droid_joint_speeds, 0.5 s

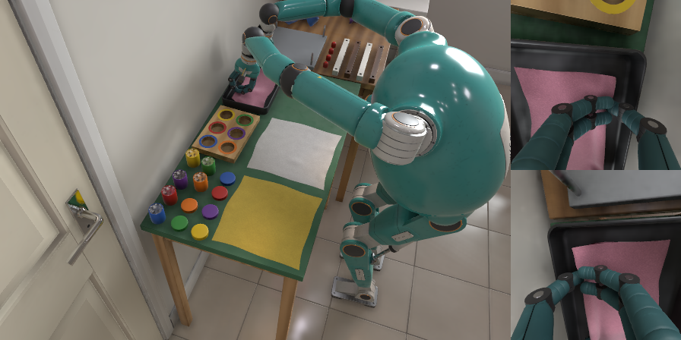R joints 87 66 -56 87 76 -82 -141, 616 -287 27, 19 1 -98, -98 -1 -19, 0, tips 0 -22 144, 12 -15 133, -12 -14 133. L joints 120 3 -88 31 -88 76 55, 618 -132 24, 18 0 -98, 98 0 18, 0, tips 0 22 144, 12 14 133, -12 14 133. Torso joints 384. Base. Camera 181 1010 1009, 21 -62 -76, -94 -33 1

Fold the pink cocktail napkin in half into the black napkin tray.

[-0.01, -0.02, 0.00, -0.02, -0.04, 0.05, 0.00, 1.00, 0.000, 0.002, -0.003, 0.000, 0.000, 0.000, 0.000, 0.000, 0.000, -0.02, -0.05, -0.01, -0.10, -0.01, -0.03, -0.05, 1.00, 0.000, 0.000, 0.000, 0.000, 0.000, 0.000, 0.000, 0.000, 0.000, 0.000, 0.000, 0.000, 0.000]
